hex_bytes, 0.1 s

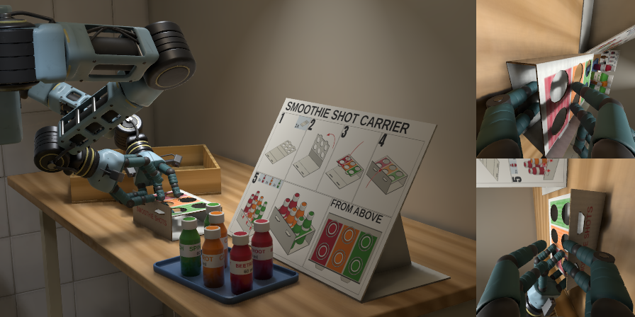R -192 377 1516, 75 47 47, -40 88 -25, 23, tips 19 -20 131, 19 19 131, -19 19 131, -19 -20 131. L -168 433 1588, 42 60 -68, 30 -80 -52, 47, tips 18 31 131, 19 -32 131, -19 -31 131, -19 31 131. Base. Camera 471, -1 21 98, 100 3 0

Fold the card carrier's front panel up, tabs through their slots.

8018078018008008008A380080080080080D7FA8008107FD8008008008008008008008008006BB80080080080080E7F7800800800800800800800800800
